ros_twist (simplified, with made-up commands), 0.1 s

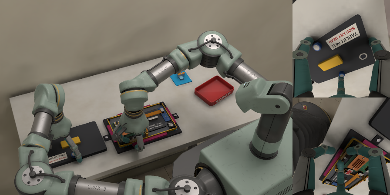R 396 152 23, 0 0 -100, 99 -16 0, 32, tips 0 -25 138, 21 10 134, -21 10 134. L 515 368 14, 0 0 -100, 16 99 0, 142, tips 0 80 146, 72 -42 146, -72 -42 145. Base. Camera -311 568 1081, 58 -38 -72, -53 -85 1

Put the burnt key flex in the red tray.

right_twist: {linear: {x: 0.000, y: 0.000, z: 0.000}, angular: {x: 0.00, y: 0.00, z: 0.00}}
right_gripper: {position: 0.018}
right_thumb: {thumb_x: 0.000, thumb_y: 0.000, thumb_z: 0.000}
right_index: {index_x: 0.000, index_y: 0.000, index_z: 0.000}
right_middle: {middle_x: 0.000, middle_y: 0.000, middle_z: 0.000}
left_twist: {linear: {x: 0.000, y: 0.000, z: 0.000}, angular: {x: 0.00, y: 0.00, z: 0.00}}
left_gripper: {position: 0.133}
left_thumb: {thumb_x: 0.000, thumb_y: 0.000, thumb_z: 0.000}
left_index: {index_x: -0.010, index_y: 0.000, index_z: 0.000}
left_middle: {middle_x: 0.000, middle_y: 0.000, middle_z: 0.000}
cmd_vel: {linear: {x: 0.000, y: 0.000}, angular: {z: 0.00}}
